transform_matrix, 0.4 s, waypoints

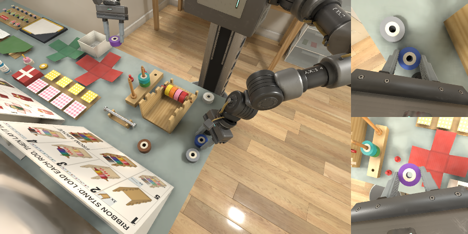R 495 -280 983, 40 23 -89, 50 -87 0, 48. L 608 239 840, 36 -28 -89, -61 -79 0, 47. Camera 903 304 1437, -45 -29 -84, -58 81 3
right matrix: 0.772 0.498 0.396 0.495 0.444 -0.867 0.226 -0.280 0.456 0.002 -0.890 0.983; gripper: 0.048
left matrix: 0.706 -0.610 0.361 0.608 -0.542 -0.793 -0.279 0.239 0.456 0.001 -0.890 0.840; gripper: 0.047

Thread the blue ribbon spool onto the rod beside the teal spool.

right matrix: 0.772 0.498 0.396 0.495 0.443 -0.867 0.226 -0.280 0.456 0.002 -0.890 0.983; gripper: 0.038
left matrix: 0.705 -0.610 0.361 0.608 -0.542 -0.792 -0.279 0.236 0.457 0.001 -0.890 0.876; gripper: 0.038
